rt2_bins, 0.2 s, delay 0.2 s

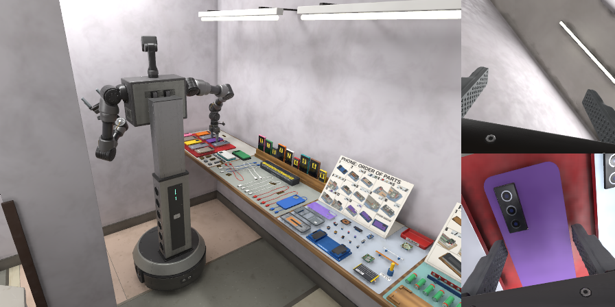R 323 -615 878, 0 0 -100, -100 2 0, 75. L 318 330 1371, 6 55 83, -52 -69 50, 110. Base. Camera -1730 668 1790, 75 -53 -40, -57 -82 2

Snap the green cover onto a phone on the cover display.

0 128 128 133 128 128 128 81 128 128 128 128 128 128 0 128 128 128
